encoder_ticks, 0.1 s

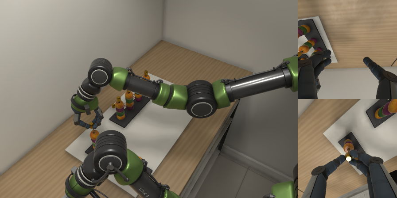R joints -23 58 57 18 -78 155, 742 91 183, 0 0 -100, -65 -76 0, 8, tips 0 -12 145, 12 14 147, -12 11 147. L joints 8 28 119 -28 -108 -129, 605 321 215, 32 -12 -94, 35 94 0, 79, tips 0 49 145, 12 -48 146, -12 -47 146. Torso joints 588. Base. Camera 300 519 900, 30 -63 -71, -90 -43 0
1790,2704,2696,2247,1159,3812,8,0,-12,145,12,14,147,-12,11,147,2138,2371,3403,1731,818,576,79,0,49,145,12,-48,146,-12,-47,146,588,0,0,2048

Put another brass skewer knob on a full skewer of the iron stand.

1792,2703,2696,2249,1159,3810,0,0,-7,143,12,9,145,-12,7,145,2136,2370,3403,1730,817,578,80,0,49,145,12,-48,146,-12,-48,146,588,0,0,2048
